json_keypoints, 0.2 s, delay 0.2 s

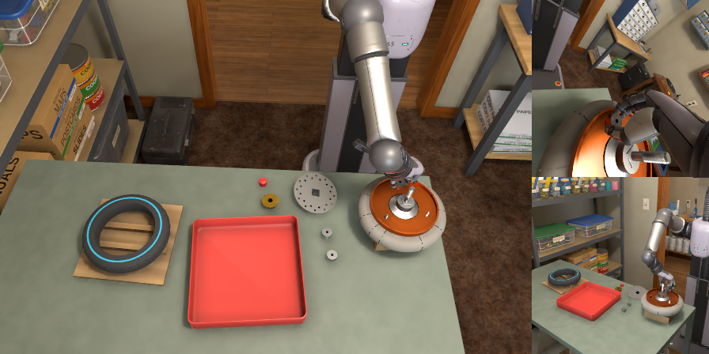R 512 -13 121, 0 0 -100, -53 85 0, 17, tips 13 24 104, 20 54 105, 5 54 105, -9 36 47. Base. Camera 1128 -301 984, -58 -3 -81, -5 100 0
{"arm": {"points": [511.5, -13.2, 240.8, 521.5, -28.7, 120.7, 501.9, 3.0, 120.8], "thumb": [13.3, 24.2, 104.1], "index": [20.3, 53.6, 104.7], "middle": [5.5, 54.4, 105.3], "ring": [-8.9, 36.2, 47.1]}, "base": [0.0, 0.0, 0.000]}

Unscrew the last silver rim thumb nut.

{"arm": {"points": [513.3, -12.1, 240.9, 528.8, -25.5, 120.8, 497.6, 2.2, 121.0], "thumb": [13.5, 21.4, 104.0], "index": [20.4, 56.2, 104.9], "middle": [5.5, 57.1, 105.5], "ring": [-8.8, 35.4, 47.6]}}
